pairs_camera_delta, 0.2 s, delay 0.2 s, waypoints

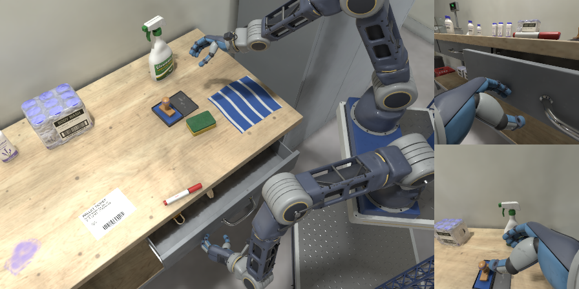R -65 -284 1187, -71 66 25, -49 -72 50, 46, tips 12 10 104, 17 68 105, 4 68 105, -10 69 102. L -4 318 1236, -10 -35 93, 99 -1 10, 48, tips 12 -8 104, 19 -67 105, 6 -71 105, -8 -34 55. Camera 1240, 2 -55 -84

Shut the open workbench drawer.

R: position x=+0 y=+0 z=+0 grip=+1 thumb thumb_x=+0 thumb_y=+0 thumb_z=+0 index index_x=+0 index_y=+0 index_z=+0 middle middle_x=-1 middle_y=+0 middle_z=+0 ring ring_x=+0 ring_y=+0 ring_z=+0 | L: position x=-77 y=-80 z=+50 rotation rx=-0.3 ry=-0.3 rz=+0.5 grip=+6 thumb thumb_x=+0 thumb_y=+1 thumb_z=+0 index index_x=+3 index_y=-12 index_z=+0 middle middle_x=+0 middle_y=+0 middle_z=+0 ring ring_x=+0 ring_y=+0 ring_z=+0
